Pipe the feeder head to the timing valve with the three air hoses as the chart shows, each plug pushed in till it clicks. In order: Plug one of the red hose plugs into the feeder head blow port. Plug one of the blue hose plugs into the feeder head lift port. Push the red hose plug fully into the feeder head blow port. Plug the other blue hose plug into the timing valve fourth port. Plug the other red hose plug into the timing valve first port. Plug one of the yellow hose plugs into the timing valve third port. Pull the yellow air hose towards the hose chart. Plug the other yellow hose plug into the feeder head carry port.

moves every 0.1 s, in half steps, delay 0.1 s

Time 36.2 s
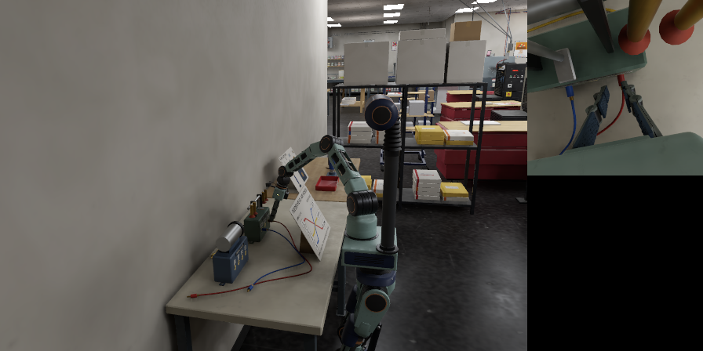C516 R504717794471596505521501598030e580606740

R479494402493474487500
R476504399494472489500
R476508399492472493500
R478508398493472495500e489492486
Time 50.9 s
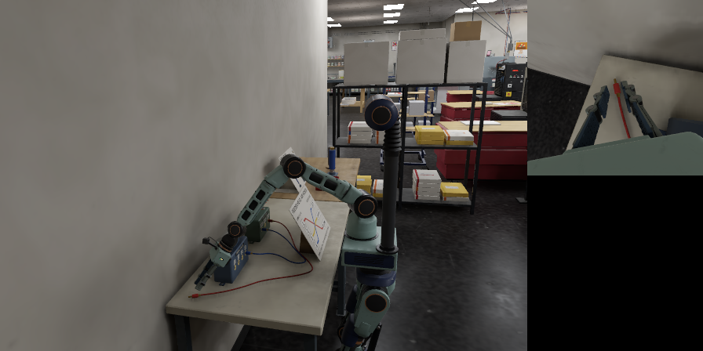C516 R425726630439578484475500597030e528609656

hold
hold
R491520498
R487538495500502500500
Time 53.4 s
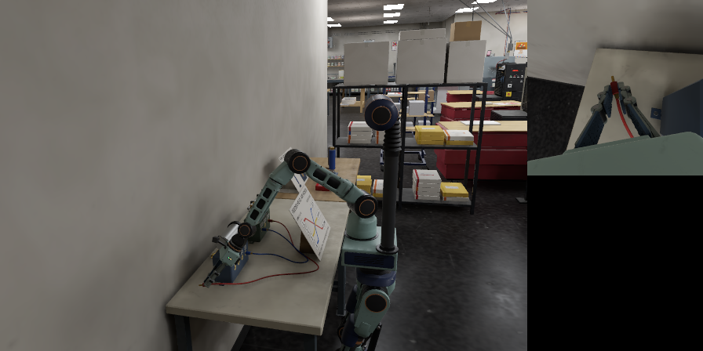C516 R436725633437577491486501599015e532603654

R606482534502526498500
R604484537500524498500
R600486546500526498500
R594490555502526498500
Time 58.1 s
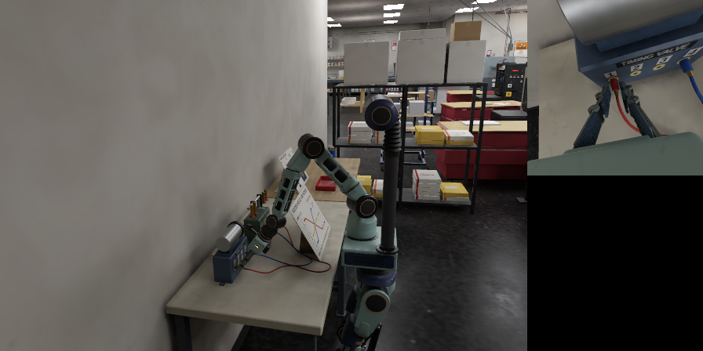C516 R468723662442580516527500596022e547588655

hold
hold
hold
hold
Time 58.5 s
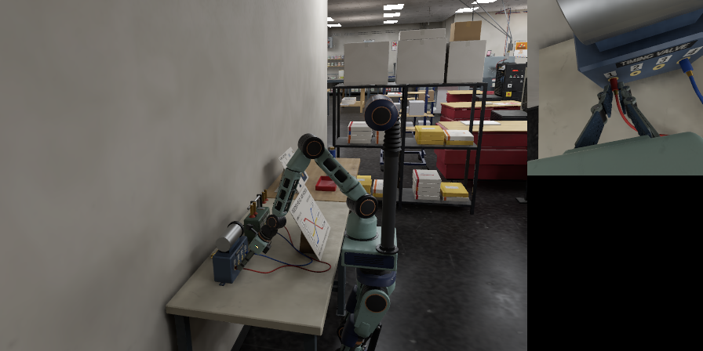C516 R468723662442580516527500596014e547588655

hold
R489496504501500504500
R479494507501502506500
R473494508
R470494511502502508500
R466496512
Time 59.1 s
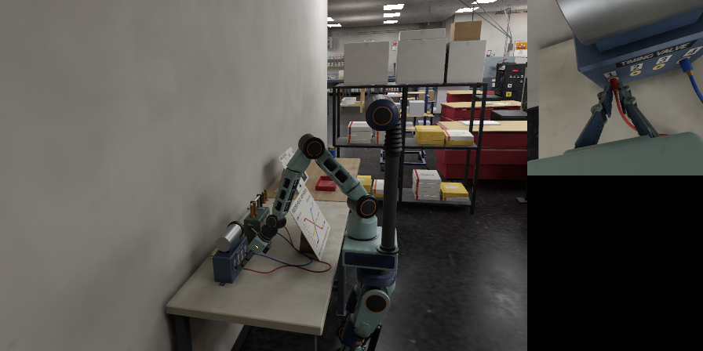C516 R468723662442580517527500596014e546588654

R462496512504502509500
hold
hold
R485498505501500504500
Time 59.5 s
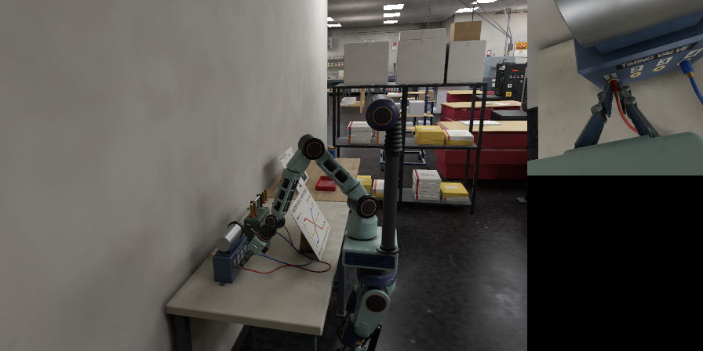C516 R467724662442580517528499596015e546589654

R496498501498498500510
R500500498500498500508
R502502498500500500500
hold
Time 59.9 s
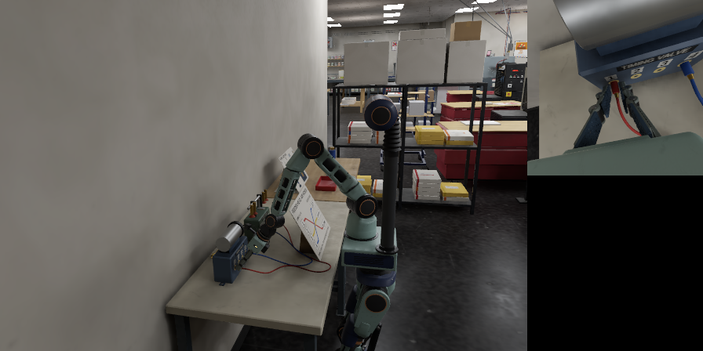C516 R466723662442580516527500596025e546588655

R502500500
R506500499
R508500498
hold
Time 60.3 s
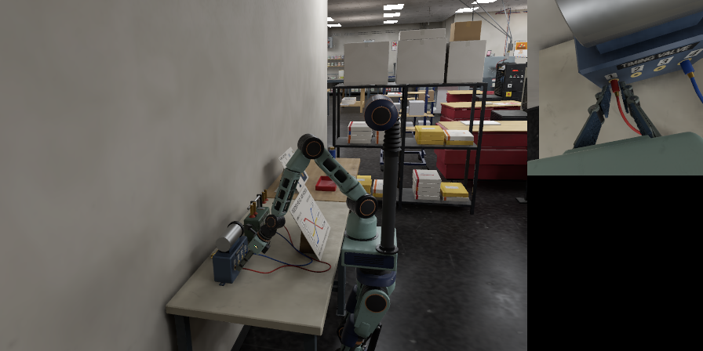C516 R467723662442580516527500596023e546588655

hold
hold
R500500500500500500477
hold
hold
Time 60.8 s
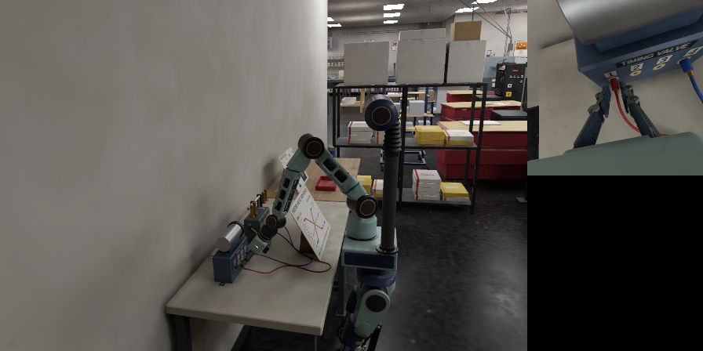C516 R468723662442580516527500596022e547588655

hold
hold
hold
hold
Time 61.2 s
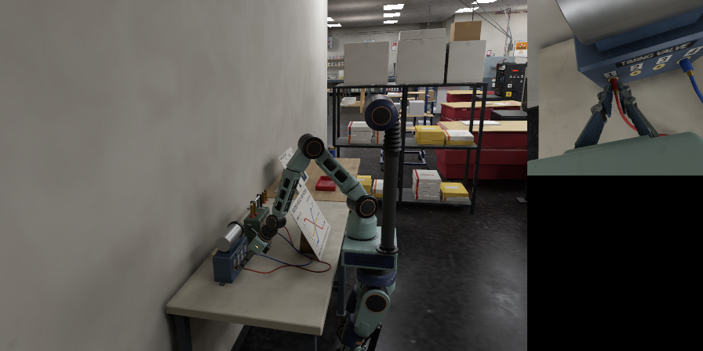C516 R468723662442580516527500596015e547588655

hold
R488496503501500504500
R479494507501502506500
R473494510
R470494511504502507500
R466496512
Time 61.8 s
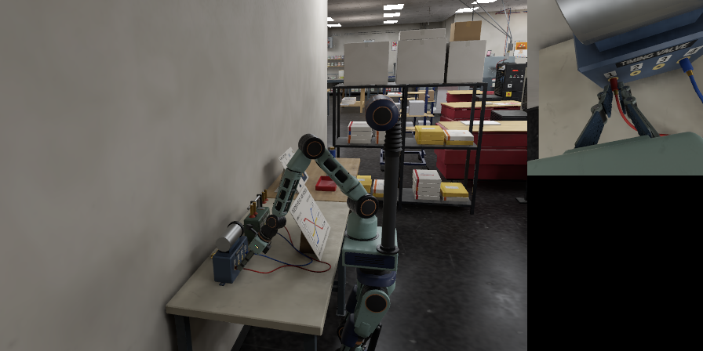C516 R468723662442580516528500596015e546588654

R462496512
hold
R466496512502500510500
hold
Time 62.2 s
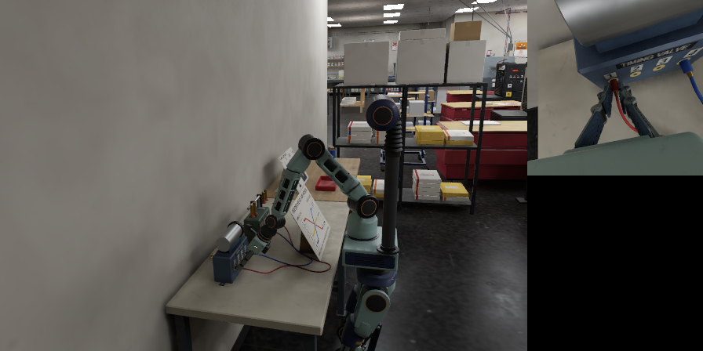C516 R467724662442580517528499596015e546589654

hold
R483496506501500504500
R496498499500500500510
R500498498500500500508
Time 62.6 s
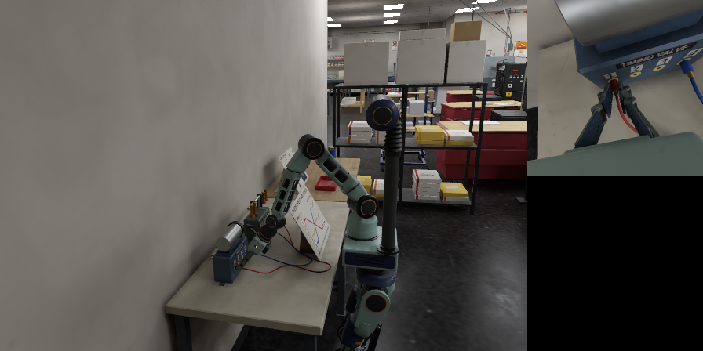C516 R467724662442580517527500596015e546588654

hold
hold
hold
R504502499
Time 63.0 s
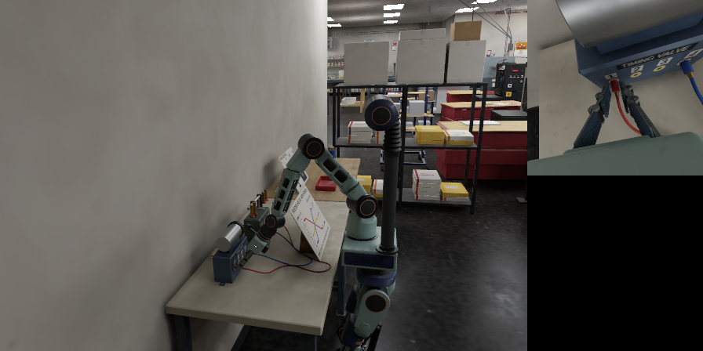C516 R467723662442580517527500596023e546588654

R508502498
hold
hold
hold
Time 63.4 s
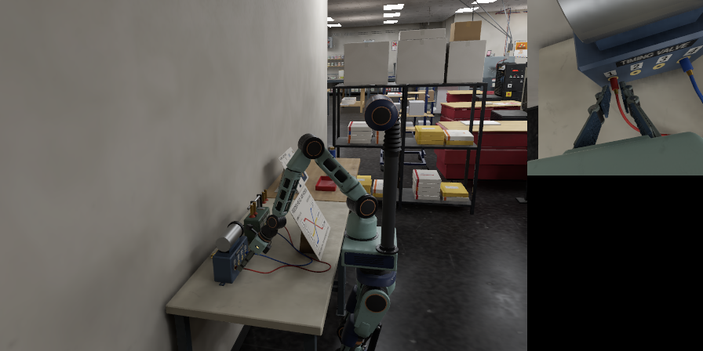C516 R468724662442580516527500596023e547588654

R500498500500500500477
hold
R500500500
hold
hold
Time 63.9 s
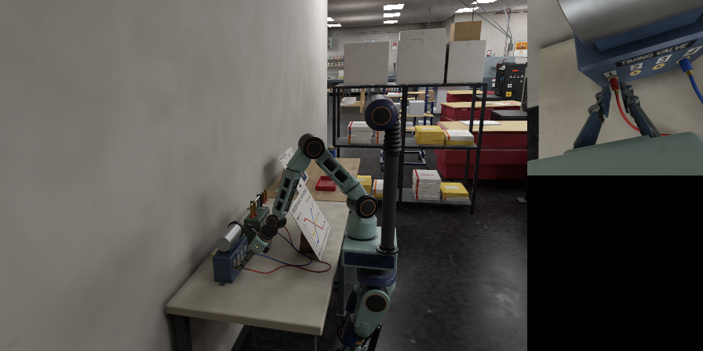C516 R468723662442580517527500596023e547588654

hold
hold
hold
hold
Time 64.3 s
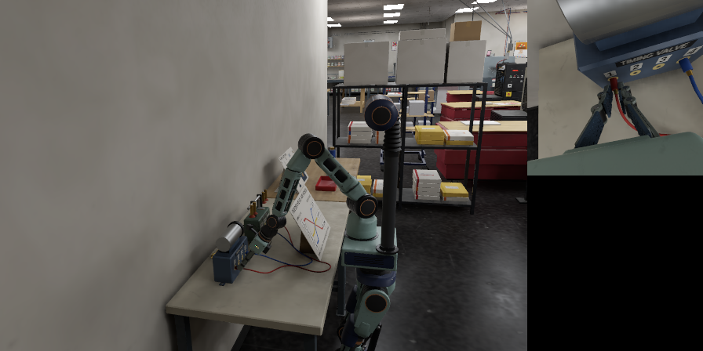C516 R468723662442580517527500596014e547588654

hold
R488496503501500504500
R479494507501502506500
R473494508501502506500
R470494511
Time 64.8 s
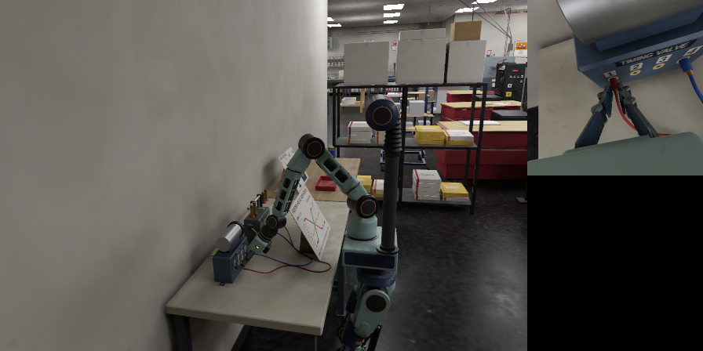C516 R468723662442580517527500596014e546588654

R466496512502502510500
R464496512
R462496512
hold
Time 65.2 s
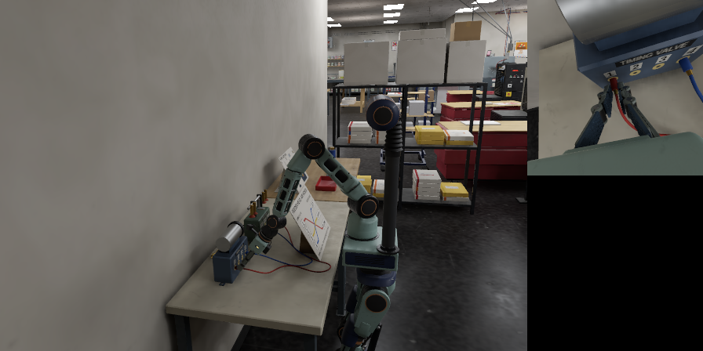C516 R468724662442580517528500596014e546589654

hold
hold
R491500504500500502500
R507502496500500498500
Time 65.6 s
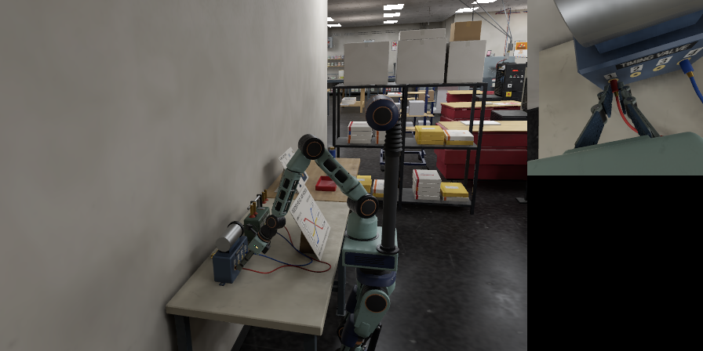C516 R467723662442580517528500596015e546589654

R511502495
R511502495500500498500
hold
hold
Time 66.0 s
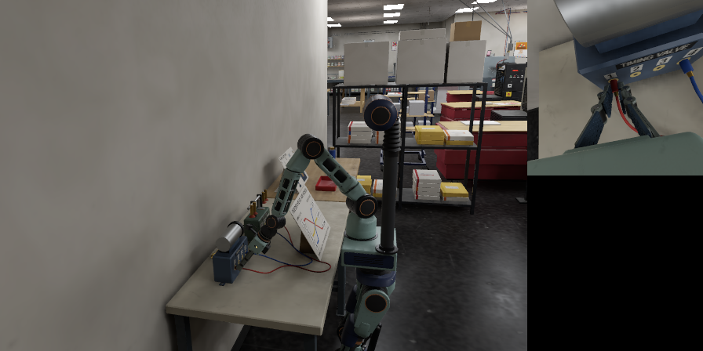C516 R467723662442580517528500596015e546588654

R511502495500500498515
hold
hold
hold
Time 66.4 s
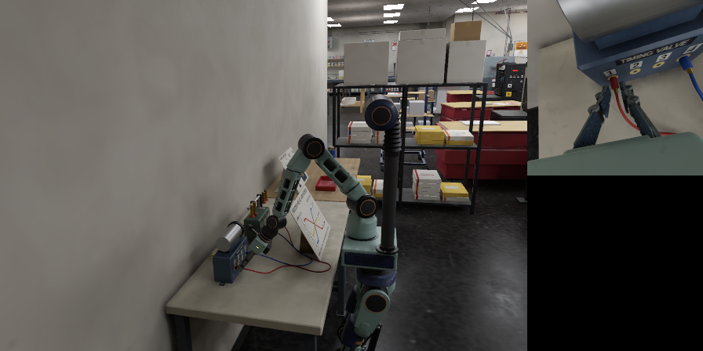C516 R468724661442580517528500596028e547588654

R502498502
R513482503500498498500
R526462509499496496500
R535448529498488492500
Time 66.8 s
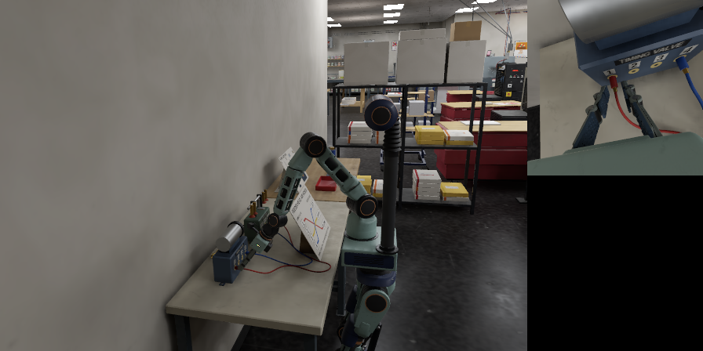C516 R470721662443581516527500596030e549586654

R536442554498480490500
R531448575497476486500
R525458587499472484500
R520466592501470484500
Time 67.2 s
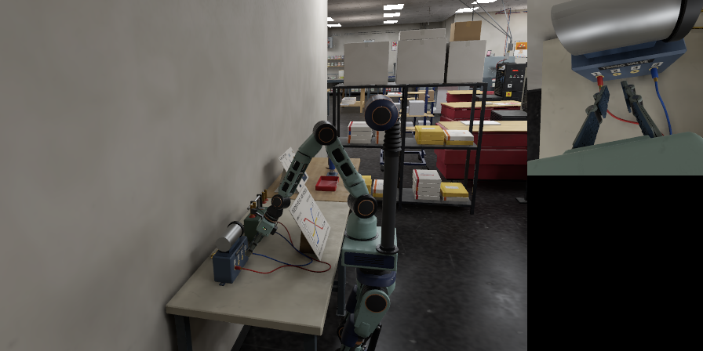C516 R478709674448585507512500599030e562577665

R515470597501470485500
R511472596501470487500
R504474595501470487500e507504552
R494476595501468487500e489512545
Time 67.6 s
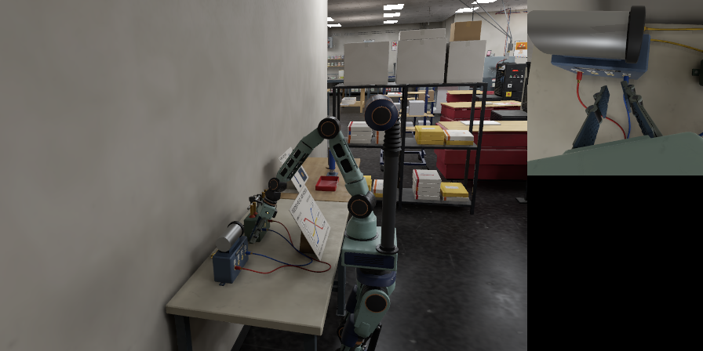C516 R481702696457590497489498599030e569574682

R479480591502468489500
R457484587502468491500
R438490575502468491500
R421498562503468493500
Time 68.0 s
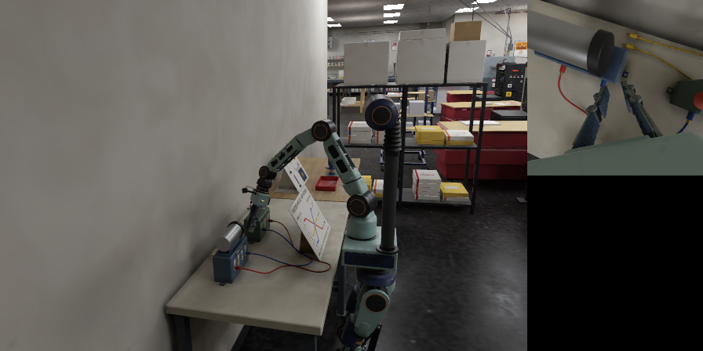C516 R474698715467594488464499593030e564579693

R411506550503470495500
R408514536503470497500
R407526524502468500500
R415542512498466502500
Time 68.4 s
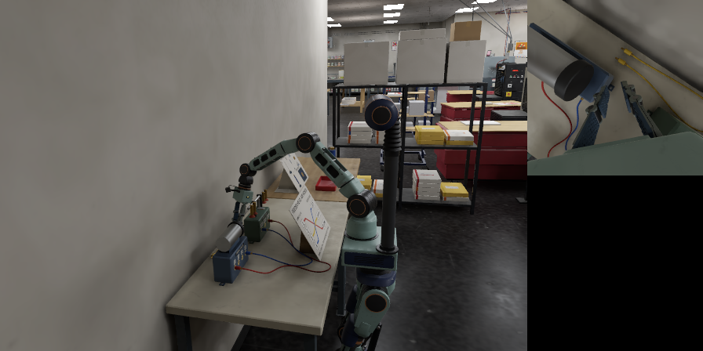C516 R456700725475595482442500582030e548594703

R425556504497466505500
R440570495497468507500
R454582487497472507500
R470582484497480507500
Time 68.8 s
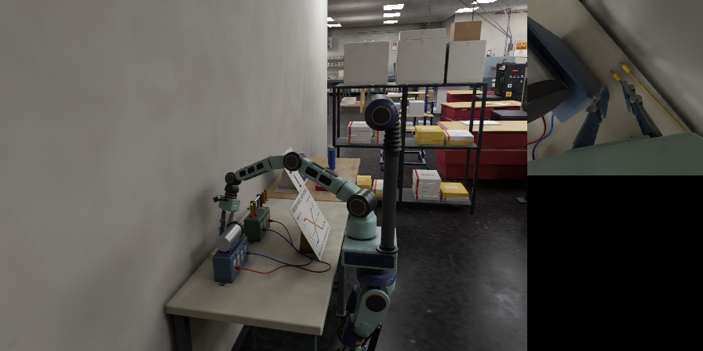C516 R441714725480594474424501564030e534617711

R483572485497486505500
R490540492
hold
hold
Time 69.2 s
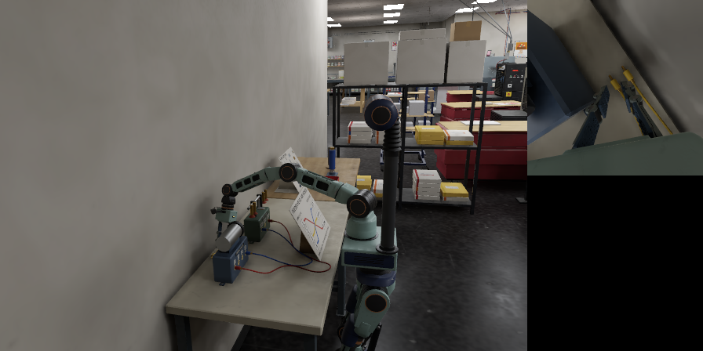C516 R438727723481594470418501557030e528631713

hold
R497520497500496502500
R494538493500492502500
R494544493
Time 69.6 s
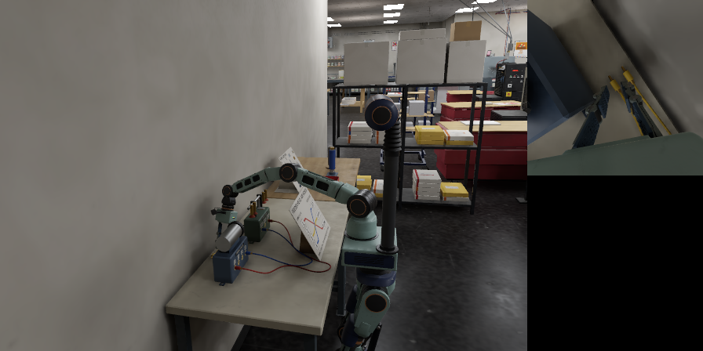C516 R438729723480593470417500556030e528631713

R495536497500496500500
R500526498
R500520500
R500510500
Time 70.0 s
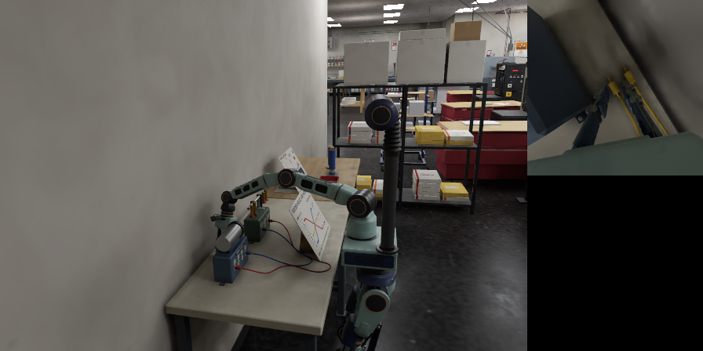C516 R437736722481593470416500554030e526638713

hold
hold
R500502500500500500470
hold
hold
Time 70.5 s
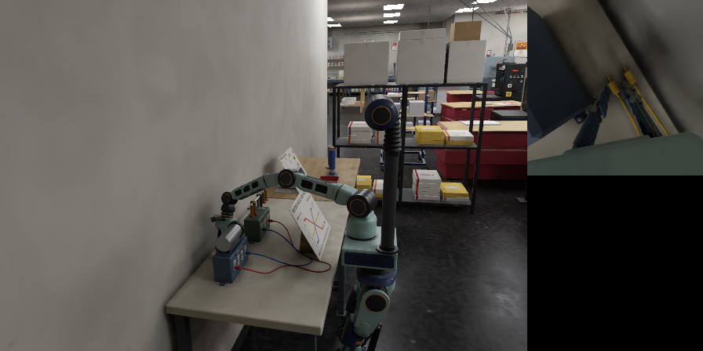C516 R437737722481593470416500554030e526638713

hold
hold
hold
hold
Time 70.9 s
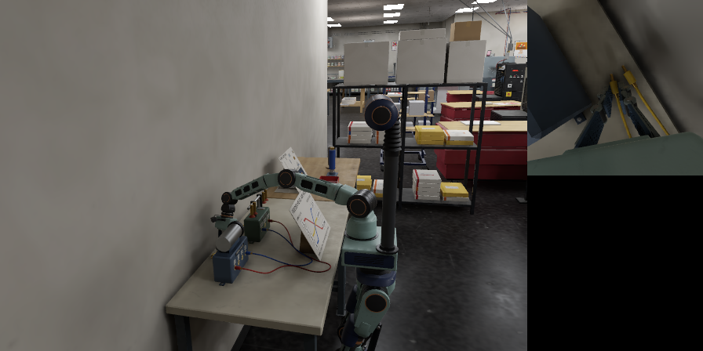C516 R437737722481593470416500554015e526639713

hold
R503468503500504500500
R508432507502508500500
R519406512504516499500
R532406516505524495500
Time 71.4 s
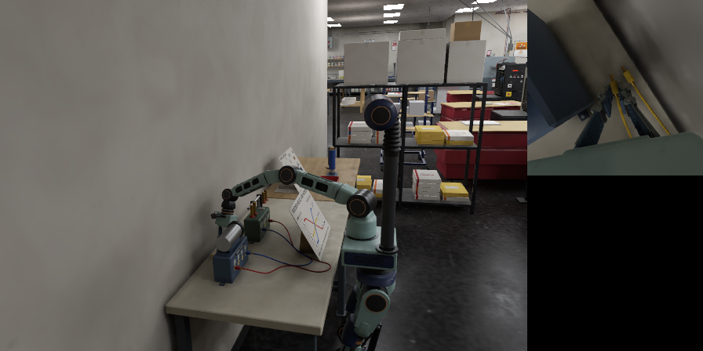C516 R437730723480593471417499556015e528632713

R541422520505530493500
R547440518503534493500
R552458515503538493500
R555472509505536493500
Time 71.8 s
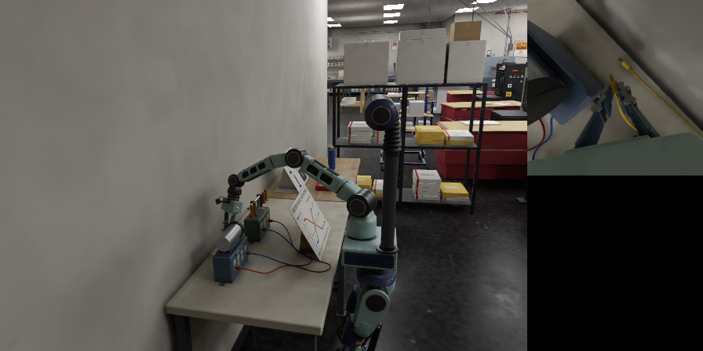C516 R446713726477595479432499573015e537611710

R560482501505536493500
R563490497503538493500
R563496490503536493500e528450457
R566502486503536493500
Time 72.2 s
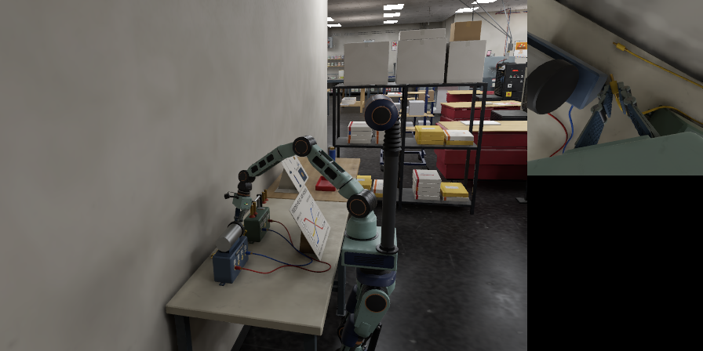C516 R459708727476596488456500590015e545597703

R567508479503536493500
R568512475500536492500
R568516465500536492500
R567518453501538494500
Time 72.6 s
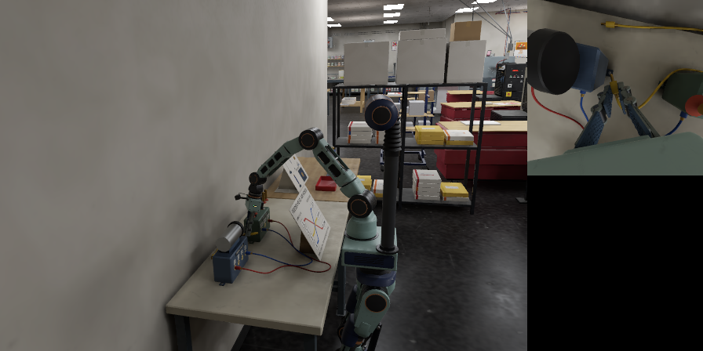C516 R474710723478597496482500598015e551587694

R564514435502534498500
R562510417500530500500
R553504407498526502500
R544500400499520506500
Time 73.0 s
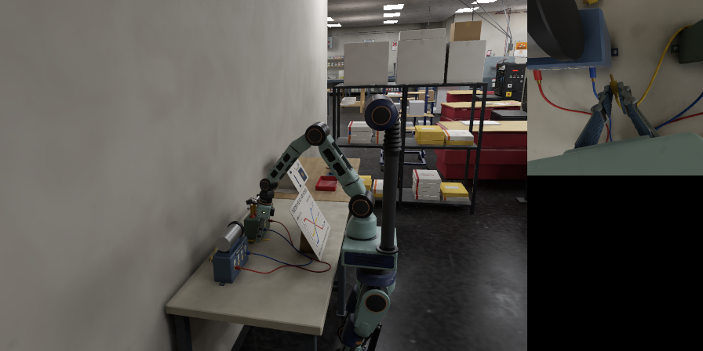C516 R487713709478598502508500600015e558580682

R531500397503516512500
R515508401503516514500
R479530431503514512500
R446548467502510510500
